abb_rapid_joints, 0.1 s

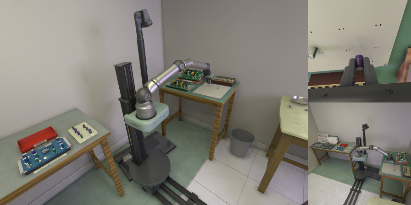R joints -75 63 -6 45 15 43 -19, 258 789 53, 5 50 -86, -100 10 0, 14. Torso joints 466. Base. Camera 676 -655 607, -56 68 -47, 79 60 -8
MoveAbsJ [-75.1,63.0,-5.5,45.5,15.0,42.7,-19.0], vmax, fine, tool0;
g_MoveTo 14.3;
Set_torso [465.6];
Set_base [0.0,0.0,0.0];

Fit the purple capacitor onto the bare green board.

MoveAbsJ [-71.2,59.7,4.2,51.9,15.4,42.9,-38.1], vmax, fine, tool0;
g_MoveTo 0.0;
